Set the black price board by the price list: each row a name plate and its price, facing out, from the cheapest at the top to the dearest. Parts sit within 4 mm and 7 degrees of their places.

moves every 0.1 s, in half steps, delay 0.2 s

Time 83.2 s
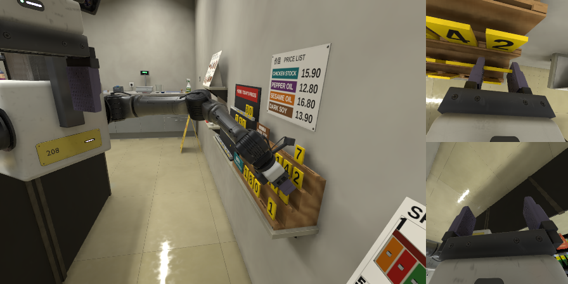C517 R456508301500600500462500407094e377477289 L559578389566574511517500401045e488525452

hold
hold
L487486499
L470474499e499472515
L452476514e501464536
L444486538e503468559
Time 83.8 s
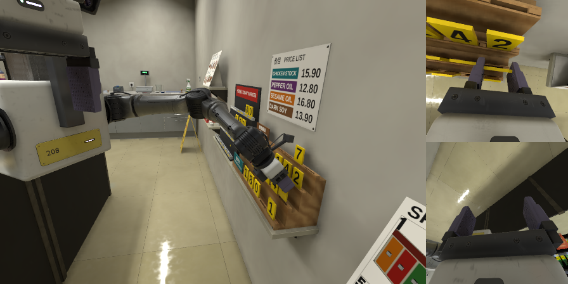C517 R456508301500600500462500408094e377477289 L556575389567574511517500401045e488522454

L454490571e502474585
L470494595e498480603
L480496606e493484607
L483496607e488488605
L483496607e482492605
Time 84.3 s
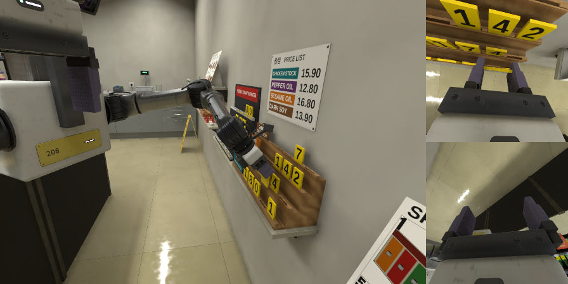C517 R456508301500600500462500407094e377477289 L545572408567574511517499401045e488515477

L481498608e476496605
L483496607e470502603
L483496607e463500601
L483496607501500502500
L483496607
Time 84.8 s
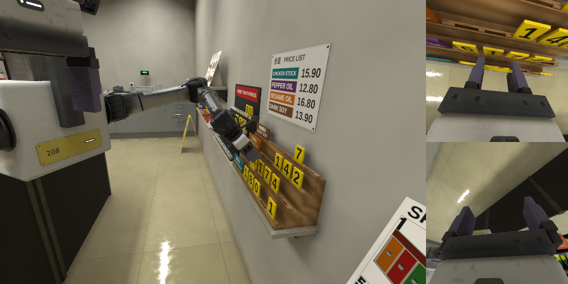C517 R456508301500600500462500407094e377477289 L540571437567574511517499401045e480514505

L482496605
L482496605
L482496605e436518586
L482496605
L482496605
